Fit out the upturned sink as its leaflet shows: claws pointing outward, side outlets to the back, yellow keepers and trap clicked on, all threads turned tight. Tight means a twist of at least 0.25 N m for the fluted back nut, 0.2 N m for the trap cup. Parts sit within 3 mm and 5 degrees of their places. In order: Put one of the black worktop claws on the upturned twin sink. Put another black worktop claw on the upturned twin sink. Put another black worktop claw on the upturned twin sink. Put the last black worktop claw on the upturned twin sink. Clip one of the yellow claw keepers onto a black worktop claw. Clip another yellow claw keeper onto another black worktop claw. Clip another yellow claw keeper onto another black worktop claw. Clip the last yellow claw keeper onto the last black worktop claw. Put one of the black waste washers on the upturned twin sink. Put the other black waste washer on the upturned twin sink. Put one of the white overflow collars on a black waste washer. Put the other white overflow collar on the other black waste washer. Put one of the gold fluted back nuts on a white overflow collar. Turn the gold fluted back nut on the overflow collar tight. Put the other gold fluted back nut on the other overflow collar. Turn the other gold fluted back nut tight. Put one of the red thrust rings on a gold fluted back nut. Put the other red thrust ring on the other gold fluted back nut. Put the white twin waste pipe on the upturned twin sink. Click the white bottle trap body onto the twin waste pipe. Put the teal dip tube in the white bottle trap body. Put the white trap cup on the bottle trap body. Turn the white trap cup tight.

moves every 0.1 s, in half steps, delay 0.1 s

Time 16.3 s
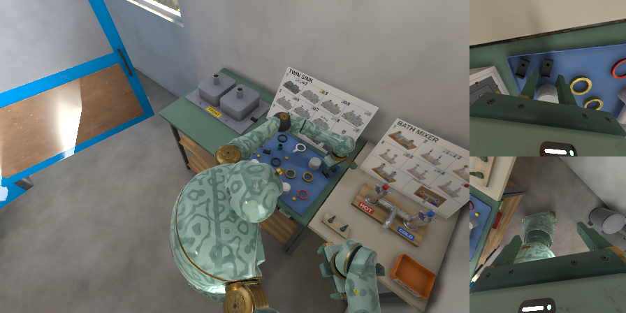C556 R567698271500600499512499401110e556657201 L616755398500600500411500455036e548690422

L502542501
L500538500
L498528499e503508497
L498518499
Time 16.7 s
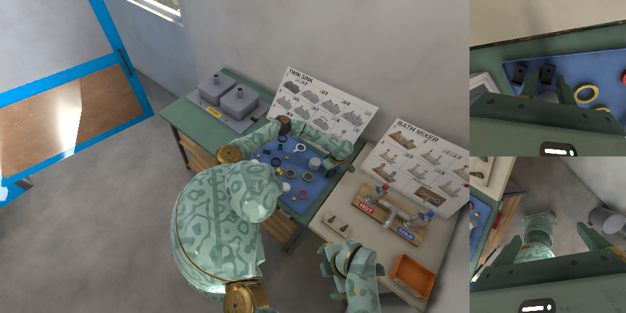C556 R567698271500600499512499401110e556657201 L616764398500600500411500455036e549694421

hold
L500502500
L498500499500502500477
hold
